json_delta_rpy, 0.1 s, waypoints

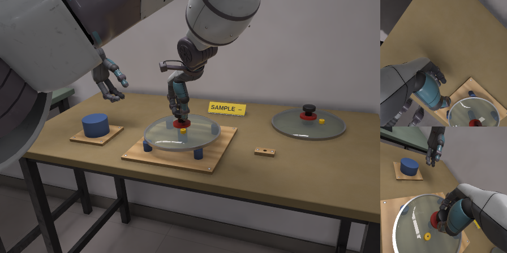R 740 -188 120, 0 0 -100, 76 65 0, 34, tips 21 31 153, 34 85 154, 9 85 154. L 811 68 154, -22 -79 -57, -15 -55 82, 43, tips 21 -27 153, 30 -89 155, 6 -90 154. Camera -171 -568 525, 85 33 -42, 34 -94 -5

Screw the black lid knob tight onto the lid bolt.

{"right": {"position": {"x": 1.0, "y": 0.2, "z": 0.8}, "rotation": {"roll": -0.4, "pitch": -0.1, "yaw": -3.6}, "grip": 0.17, "thumb": {"thumb_x": 2.0, "thumb_y": 18.2, "thumb_z": -4.0}, "index": {"index_x": -1.4, "index_y": -7.2, "index_z": -2.1}, "middle": {"middle_x": -0.2, "middle_y": -7.1, "middle_z": -2.1}}, "left": {"position": {"x": -0.1, "y": 0.7, "z": -0.5}, "rotation": {"roll": 0.4, "pitch": 0.1, "yaw": 0.2}, "grip": 0.35, "thumb": {"thumb_x": 0.3, "thumb_y": -0.5, "thumb_z": 0.0}, "index": {"index_x": 0.0, "index_y": 0.1, "index_z": 0.0}, "middle": {"middle_x": 0.0, "middle_y": -0.7, "middle_z": 0.0}}}
